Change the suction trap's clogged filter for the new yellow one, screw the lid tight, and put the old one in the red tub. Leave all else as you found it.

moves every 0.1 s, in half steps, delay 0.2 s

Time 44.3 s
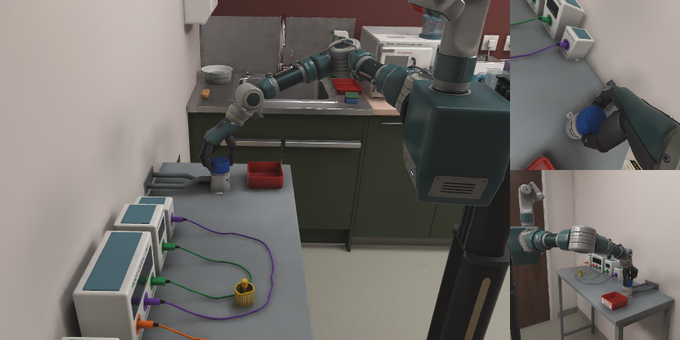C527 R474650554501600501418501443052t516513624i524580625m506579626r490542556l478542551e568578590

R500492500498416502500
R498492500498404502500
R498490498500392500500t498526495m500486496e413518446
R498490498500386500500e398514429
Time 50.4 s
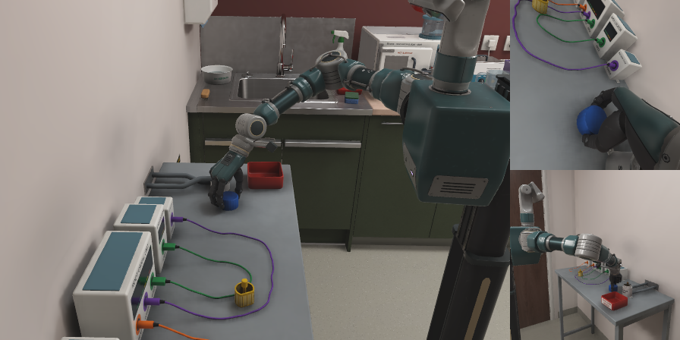C527 R482665528501600500430500429052t515513624i524580625m506580625r490542556l478542551e560583586

Rt500499500i500501500m500501500
R502498496500502500500i500502500m500501500
R502492496498506498500t501499500i500502500m500502500
R502486498498512498500t500498500i500502500m500502500e502488502
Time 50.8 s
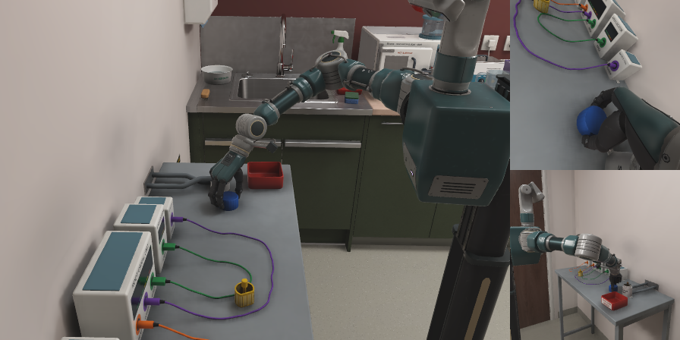C527 R482666528500600500430500429056t515511624i524582625m506582626r490542556l478542551e560583586

R502480498496518496500t500494500i500505500m500506500r500499502l500499501e504484502
R502474498494522496500t500492500i500509500m500509500r500497503e506484502
R502468498494528496500i500506500m500506500r500499506l501498505e510480505
R500464500494532496500t500497500r500499504l501499504
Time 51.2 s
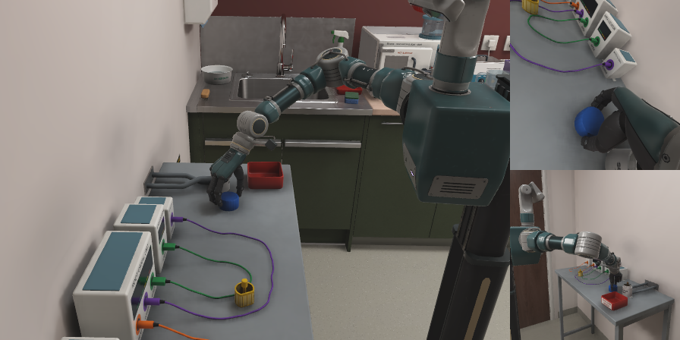C527 R482662528503600497422500437067t515506625i524587626m506588626r490541557l478541551e561580587

R502464498492532496500i499500500r500500503
R502464498492532496500r500500502l501499503
R502468498492530496500r500500502
R502472498494526498500r500500502l500499503
